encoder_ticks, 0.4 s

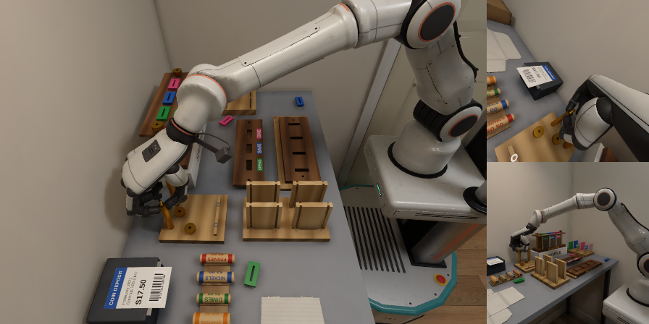R joints -20 34 75 6 38 -33, 767 320 97, 6 4 -100, 83 55 7, 0, tips 24 50 154, 26 79 156, 9 61 100, -14 57 89, -30 56 81. Torso joints 377. Base. Camera 534 638 620, 9 -67 -73, -100 -9 -3
1818,2429,2897,2121,2478,1670,0,24,50,154,26,79,156,9,61,100,-14,57,89,-30,56,81,377,0,0,2048

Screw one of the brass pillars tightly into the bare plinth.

1817,2414,2865,2087,2531,1679,0,26,61,149,28,68,151,9,61,93,-14,58,82,-30,58,75,377,0,0,2048
